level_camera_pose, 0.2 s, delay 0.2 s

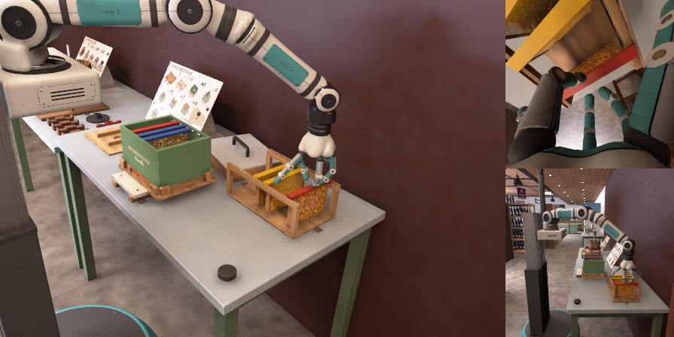R 210 563 1043, 0 100 0, 66 0 -75, 30, tips 0 -23 146, 113 -36 129, 14 19 147, -14 18 147, -113 -37 129. Base. Camera 718, 3 46 89, 100 -6 0
R552641511500600500566500425030t500500500i500500500m500500500r500500500l500500500 B500500500

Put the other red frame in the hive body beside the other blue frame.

R552646511500600500565499424030
